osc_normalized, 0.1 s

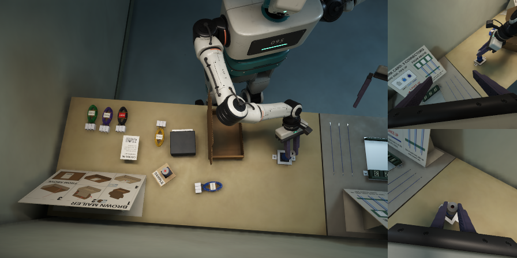R 524 56 110, 60 10 -79, 16 -99 0, 30. L 461 342 319, 65 -41 -64, -69 -68 -26, 128. Base. Camera 601 -433 1256, -25 7 -96, 25 97 1

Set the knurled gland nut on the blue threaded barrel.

[0.009, 0.000, -0.026, -0.011, 0.007, -0.006, 1.00, 0.000, 0.000, 0.000, 0.000, 0.000, 0.000, -1.00, 0.000, 0.000, 0.000]
